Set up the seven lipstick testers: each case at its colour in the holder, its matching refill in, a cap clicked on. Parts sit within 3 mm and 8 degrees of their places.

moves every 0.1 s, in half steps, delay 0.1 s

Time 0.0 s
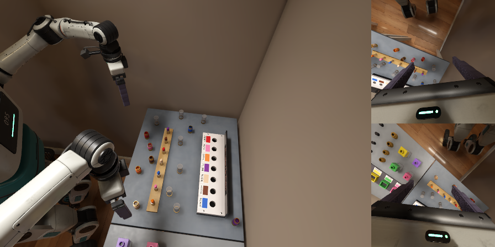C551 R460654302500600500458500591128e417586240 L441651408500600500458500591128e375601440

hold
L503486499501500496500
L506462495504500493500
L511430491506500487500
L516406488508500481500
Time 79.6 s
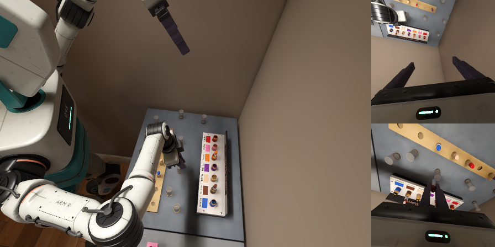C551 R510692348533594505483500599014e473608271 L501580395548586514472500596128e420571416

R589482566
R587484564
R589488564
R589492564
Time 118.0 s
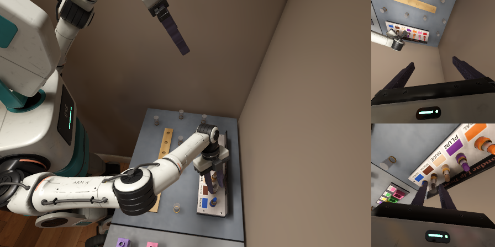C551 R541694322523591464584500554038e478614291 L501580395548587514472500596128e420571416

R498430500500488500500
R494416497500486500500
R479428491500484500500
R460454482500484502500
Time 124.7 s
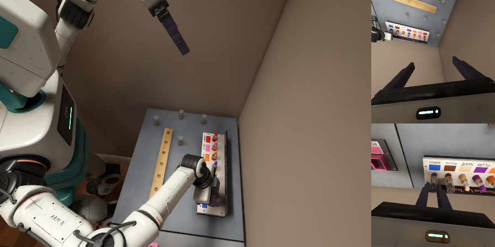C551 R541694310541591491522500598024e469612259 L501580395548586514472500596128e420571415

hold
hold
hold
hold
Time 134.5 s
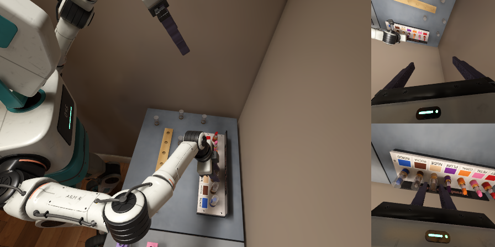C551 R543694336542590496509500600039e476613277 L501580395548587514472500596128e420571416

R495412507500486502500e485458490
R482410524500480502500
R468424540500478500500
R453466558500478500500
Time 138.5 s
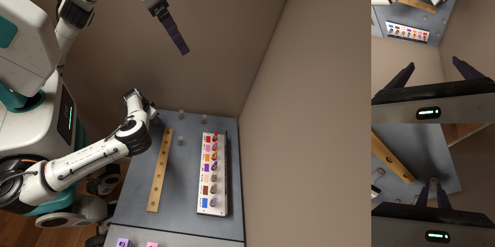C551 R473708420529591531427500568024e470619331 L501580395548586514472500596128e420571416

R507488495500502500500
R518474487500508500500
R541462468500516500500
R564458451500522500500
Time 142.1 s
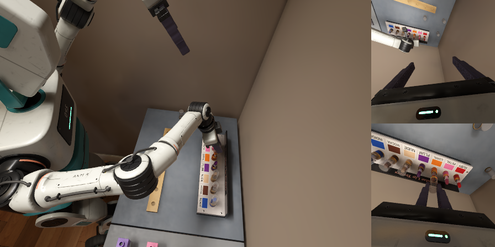C551 R547686363542591502496500600024e478612299 L501580395548586514472500596128e420571416

R500528498
R500528500
R500530500
R500536500
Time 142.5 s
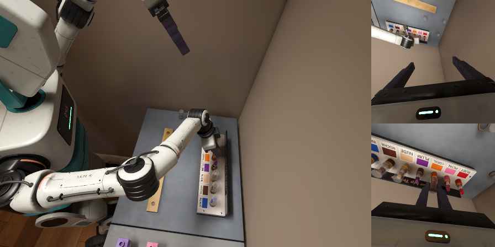C551 R547692363542591502496500600025e479616299 L500580395548586514472500596128e420571416

R500546500
R498536500
R496536499500500502500
R498528500
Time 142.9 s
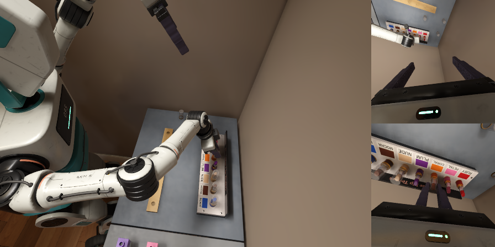C551 R547695363544590502496500600025e479617300 L500579395549586514472500596128e420571416

R498516500
R498504500
R498492500
hold
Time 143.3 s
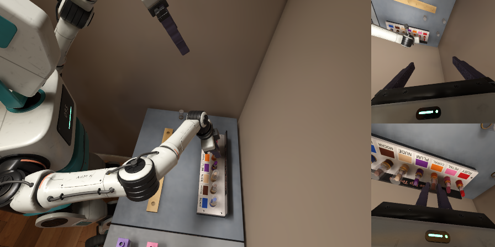C551 R547695363543590502496500600024e479617299 L501580395548586514472500596128e420571416

R498492502
hold
hold
hold
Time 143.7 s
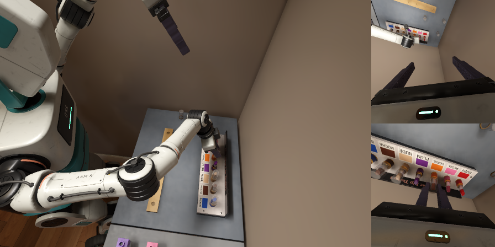C551 R547694363543590502496500600024e479616300 L501580395548587514472500596128e420571416

R498506500
R498512500500500502514
hold
hold
hold
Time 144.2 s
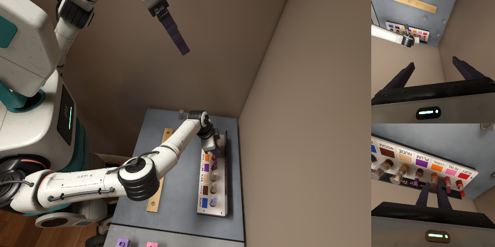C551 R547695363543590501496500600024e479617300 L501580395548586514472500596128e420571416

hold
hold
R500496500
R500482500
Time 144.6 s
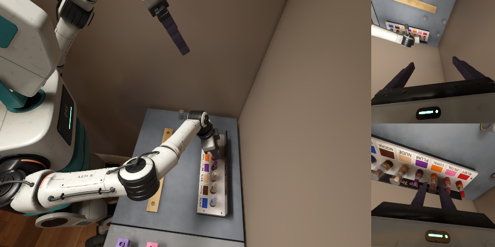C551 R547695363542591501496500600038e479617300 L501580395548586514472500596128e420571416

R500460500
R500432502503494496500
R499412510503486490500
R495428536504482488500
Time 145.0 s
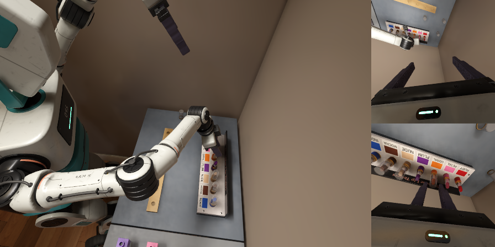C551 R547687363543590503494500600038e478613298 L501580395548587514472500596128e420571416

R490460565504482488500e492478523
R487496589504480486500
R487518599504480486500
R485530601504480486500
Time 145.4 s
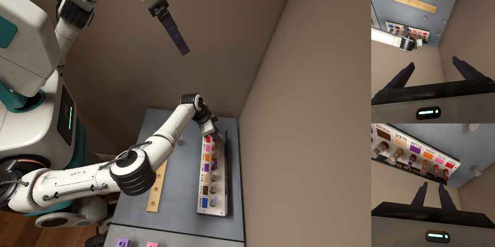C551 R545677376550585512480498598038e477608301 L501580395548587514472500596128e420571416

R484530603504480486500
R484530603504478486500
R485530603506478487500
R485532601506480485500
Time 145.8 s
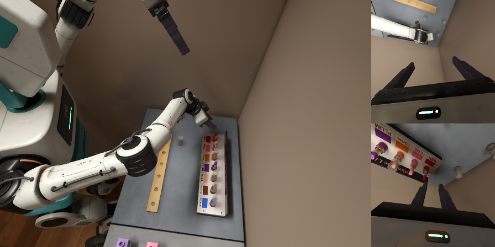C551 R541683398556580523465498593038e476614315 L501580395548586514472500596128e420571416

R485534599504480484500
R487540585504482488500
R490546565503484490500
R495542536503490492500
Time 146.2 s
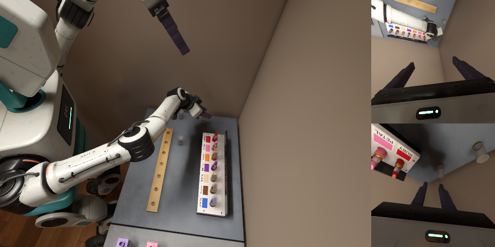C551 R538691419559574533451500587038e472623329 L501580395548586514472500596128e420571416

R498530514503494496500
R502516502502498498500
hold
R500500498
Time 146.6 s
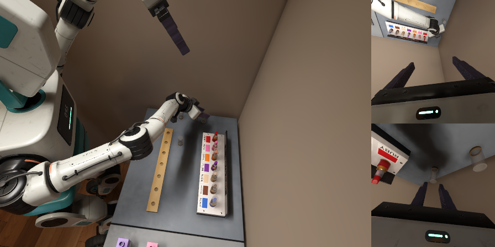C551 R537698424560571538446500584038e470628332 L501580395548586514472500596128e420571416

hold
R500502500
R502520500
R502540502
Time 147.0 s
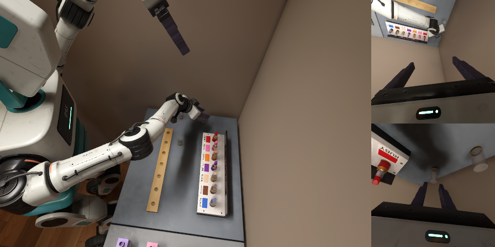C551 R537698424560571538447500585038e470628332 L501580395548586514472500596128e420571416

R502544502
R500534500
R500520500
hold
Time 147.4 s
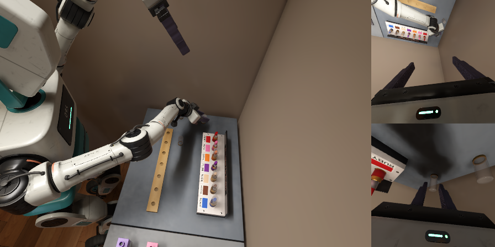C551 R537706424560571538447500585038e469634334 L501580395548587514472500596128e420571416

hold
R500498500500500500462
hold
hold
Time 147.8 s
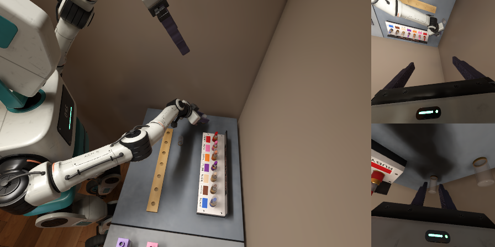C551 R538707424560571538447500585038e469634334 L501580395548586514472500596128e420571416

hold
hold
hold
R500498498
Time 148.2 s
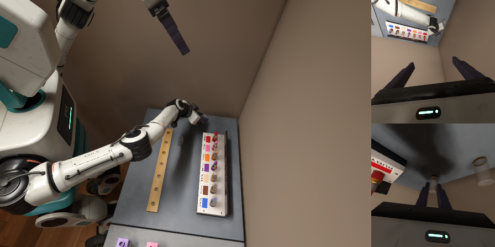C551 R538707424560571538447500585024e469634334 L501580395548586514472500596128e420571416

R501486494500502500500
R504468486500508500500
R511448467500514500500
R519434444500520500500
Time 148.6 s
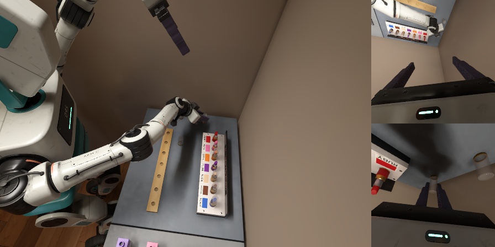C551 R538702422561571536450500587024e470632333 L501580395548586514472500596128e420571416

R523430427500524502500
R524432421498526502500
R526434419498526500500
R526440419500524500500
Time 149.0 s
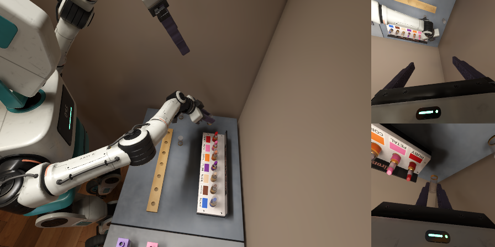C551 R543687406567571524466500594024e474620323 L501580395548586514472500596128e420571416

R526452421500522500500
R523468429500520500500
R515494454500514500500
R505514481
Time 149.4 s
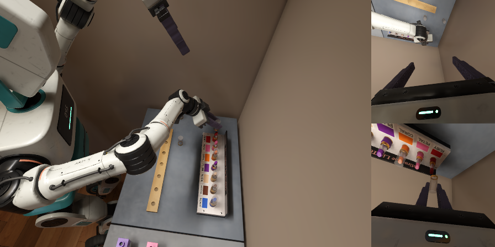C551 R548678390570570514482499598024e475612314 L501580395548586514472500596128e420571416

R501516496
R500506500
hold
hold
R502510500e499500506
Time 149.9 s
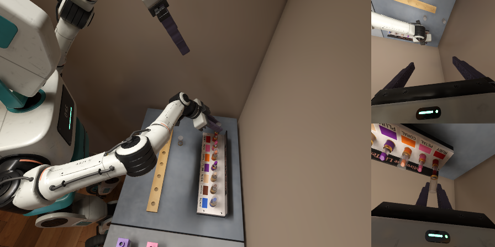C551 R549680389570570512483500599024e476612313 L501580395548586514472500596128e420571416

R506522499
R504536501
R502544500
R500538500
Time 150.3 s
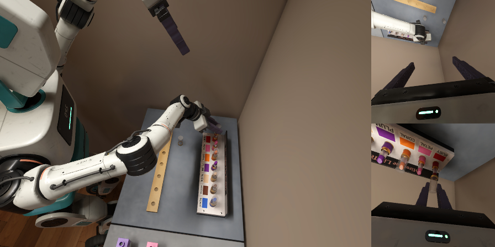C551 R549685389570571512483500598024e476614314 L501580395548586514472500596128e420571416

R500530500
R500528500
R500532500
R498542500
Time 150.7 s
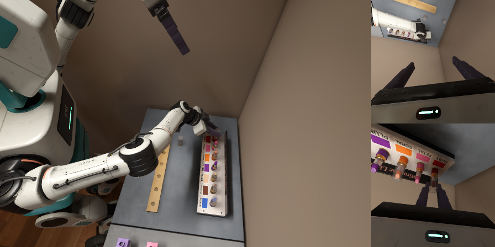C551 R550691389570570513483500598025e476618315 L500580395548586514472500596128e420571416

R500552500
R496540499499500504500
R496542499
R496532499
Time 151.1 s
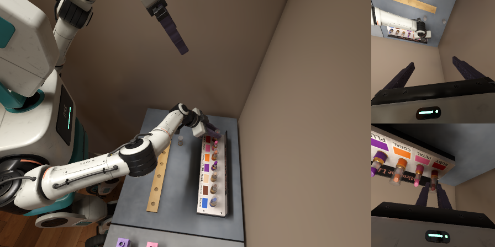C551 R550694389572568512483500599025e476620316 L500579395549586514472500596128e420571416

R496516499
R496500499
R496488499
R496486499
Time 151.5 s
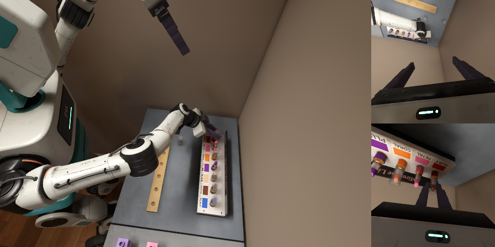C551 R550694389571570512483500599024e476620315 L501580395548587514472500596128e420571416

R496490501
hold
hold
R496506501
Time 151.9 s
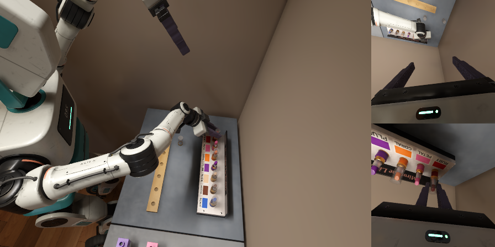C551 R550693388570570512483500599024e476619315 L501580395548587514472500596128e420571416

R496514501500500502514
hold
R496506501
hold
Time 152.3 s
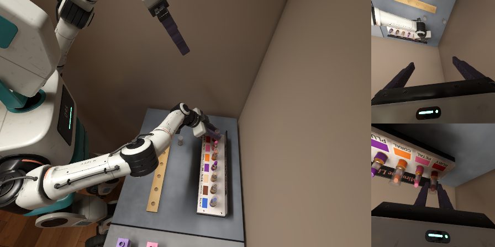C551 R550695389570570512483500599038e476620316 L501580395548586514472500596128e420571416

R500496500
R500478500500494500500
R500454502500488502500
R495428505500484502500
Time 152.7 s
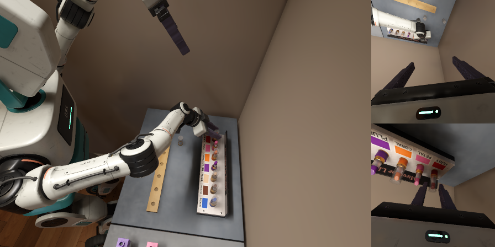C551 R549691389569571514480500598038e477618315 L501580395548587514472500596128e420571416

R490414511498480502500
R472426528497478504500
R455454546497478504500
R442494560497476504500
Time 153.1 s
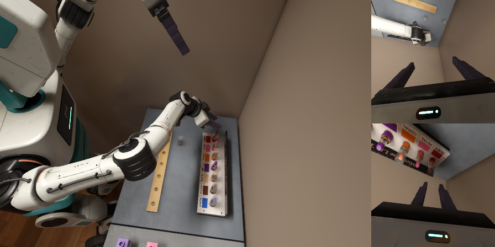C551 R545675393565572523465501594038e476609309 L501580395548586514472500596128e420571416

R433524567499476504500
R431538568500476502500
R431540568500476502500
R429540568497476504500
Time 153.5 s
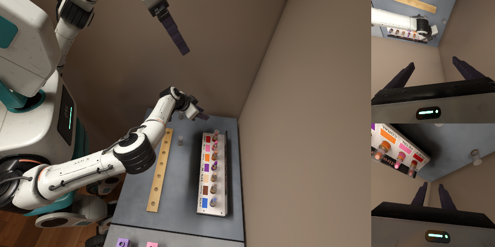C551 R530680408558574534449501586038e475610313 L501580395548587514472500596128e420571416

R431538568497478504500
R431540568500478502500e489520543
R433542567500476502500e488520541
R441542558499478504500
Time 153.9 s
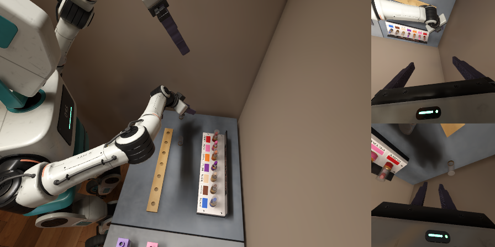C551 R517688421551575541437501577038e473614322 L501580395548586514472500596128e420571416

R453540545500482502500
R472532528500490502500
R488524512500496500500
R495514503500498500500
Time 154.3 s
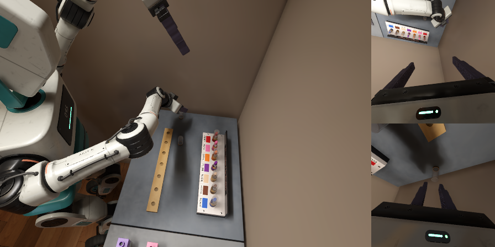C551 R507697431544577547427500568038e471620329 L501580395548586514472500596128e420571416

hold
hold
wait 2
R502500498
hold
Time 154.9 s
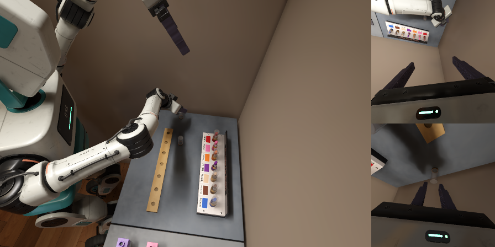C551 R506698432544577547426500568038e471621329 L501580395548586514472500596128e420571416

hold
hold
R500522500
R500542502
R498544502
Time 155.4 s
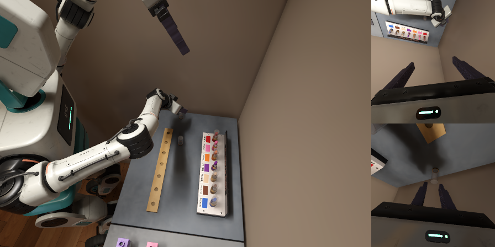C551 R507698431544577547427500568038e471622330 L501580395548586514472500596128e420571416

R500534500
R500520500
hold
hold
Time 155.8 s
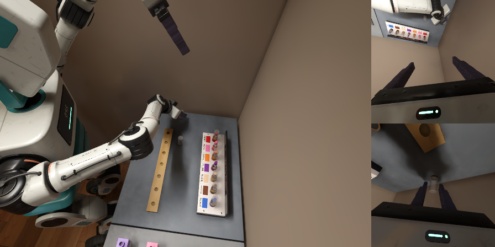C551 R506707432544577547426500568038e471626331 L501580395548586514472500596128e420571416

R498500500500500500462
hold
hold
hold
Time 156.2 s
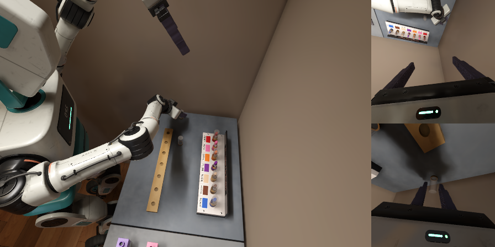C551 R506707432544577547426500568038e471626331 L501580395548586514472500596128e420571416

hold
hold
R502498498
R507488491500504500500
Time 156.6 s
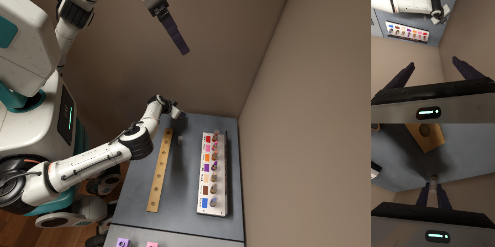C551 R506707432544577547426500568025e471626331 L501580395548586514472500596128e420571416

R515476480500510500500
R533464456500520500500
R551456433500528500500
R558454422500532502500
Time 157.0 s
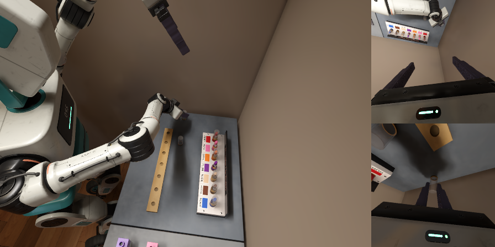C551 R512701425549576542434500575025e472622328 L501580395548586514472500596128e420571416

R559456420500534502500
R561458418500534500500
R561458416498534500500
R561460416498534500500
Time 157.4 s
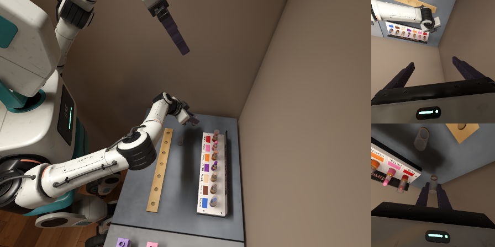C551 R523693409556577531453499588025e475615318 L501580395548586514472500596128e420571416

R561460416500534500500
R561460416500534500500
R561464418500532500500
R556470423498530500500
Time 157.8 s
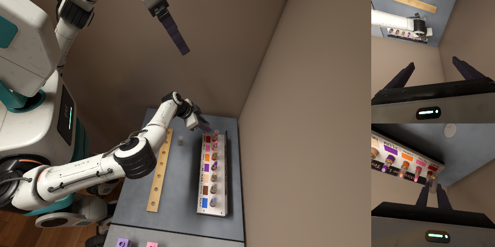C551 R538683388563577513480499598025e476610310 L501580395548586514472500596128e420571416

R549480432498526500500
R533494454500516500500
R518506476500508498500
R505508491
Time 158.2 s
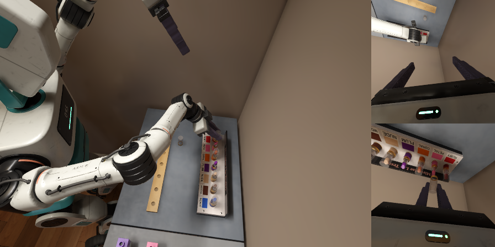C551 R547679376564577503495500600025e476609306 L501580395548586514472500596128e420571416

R500504500
hold
hold
R502512500
R502524502
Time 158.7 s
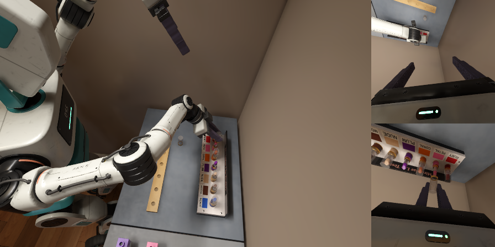C551 R548680375564576503496500600025e477610306 L501580395548586514472500596128e420571416

R502538502
R502542500
R500538500
R500530500e501508508
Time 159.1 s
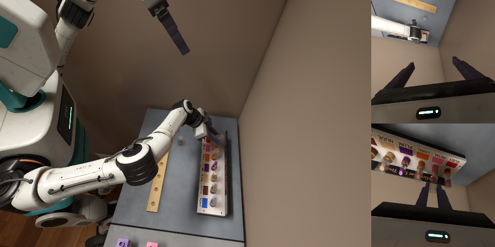C551 R548688375564577503496500600025e477614307 L501580395548586514472500596128e420571416

R500528500
R500530500
R500540500500500502500
R500550500
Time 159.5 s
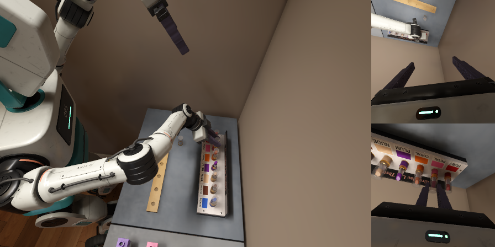C551 R548692375565576503496500600025e477615309 L500579395549586514472500596128e420570416

R498538500
hold
R498530500
R498516500
